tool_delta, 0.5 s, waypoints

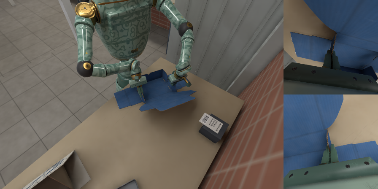R -16 772 548, 24 77 -59, -93 0 -38, 2. L 209 756 630, -9 97 22, -92 0 -39, 2. Base. Camera 836, -2 81 58, 100 2 0

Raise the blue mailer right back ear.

R500500503500501500526 L501500504500500500498 B500500500
